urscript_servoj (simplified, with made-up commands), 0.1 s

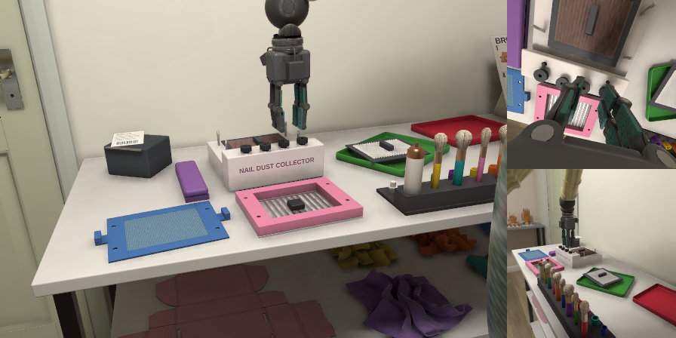R joints 140 23 32 111 -49 -52 72, 683 -129 140, 0 0 -100, -40 -92 0, 35. Torso joints 531. Base. Camera 41 513 387, 71 -60 -37, -65 -76 -4
servoj([2.4436, 0.3955, 0.5507, 1.9428, -0.8473, -0.9020, 1.2626])
rq_move(175)
set_torso([0.531])
set_base([0.000, 0.000, 0.0000])

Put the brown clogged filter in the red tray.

servoj([2.3786, 0.3846, 0.5653, 1.8121, -0.8368, -0.9446, 1.1961])
set_base([0.000, 0.000, -0.0001])
